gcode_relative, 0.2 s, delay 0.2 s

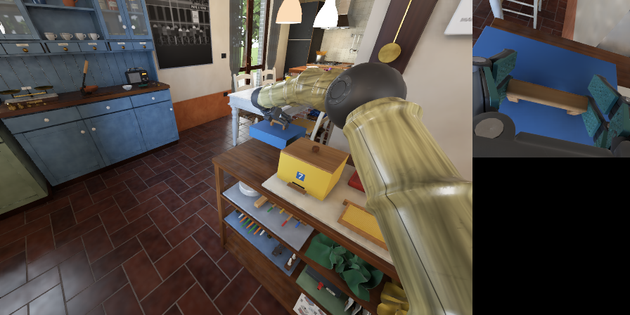R 1051 126 179, 68 -33 -65, -43 -90 0, 90. Base. Camera 134 31 540, 78 29 -55, 35 -94 0

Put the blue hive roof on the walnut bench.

G91 G1 X-0.2 Y0.2 Z-21.8 A0.0 B0.0 C0.0 S73.9
